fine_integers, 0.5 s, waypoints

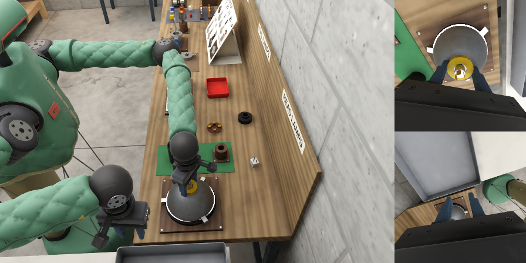R 463 -604 1072, 0 0 -100, -98 21 0, 38. L 623 -385 918, 0 0 -100, -60 -80 0, 56. Base. Camera 611 -969 1782, 6 70 -72, 99 -14 -4
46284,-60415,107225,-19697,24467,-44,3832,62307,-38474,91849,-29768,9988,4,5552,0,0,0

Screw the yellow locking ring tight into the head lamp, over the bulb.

46291,-60475,107198,-19839,24410,5,3832,62268,-38375,91923,-29706,10135,5,7352,11,-41,-3
